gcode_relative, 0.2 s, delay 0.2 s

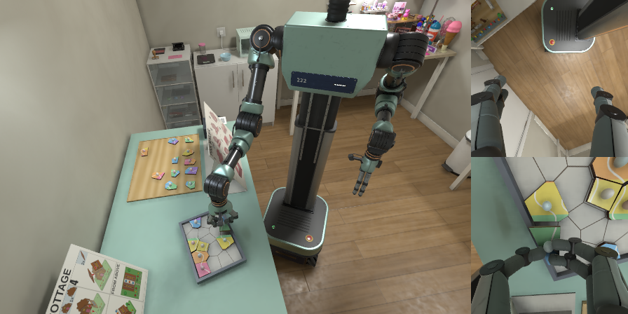R 561 -249 55, 0 0 -100, 47 -88 0, 5, tips 0 -14 130, 12 11 131, -12 6 129. L 173 243 85, 0 -3 -100, -100 7 0, 126, tips 0 75 145, 12 -74 147, -12 -74 147. Base. Camera 1017 39 930, -66 -30 -69, -37 93 -5

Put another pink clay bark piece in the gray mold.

T1 G91 G1 X-0.3 Y1.0 Z-11.1 A0.0 B0.0 C-0.5 S0.0
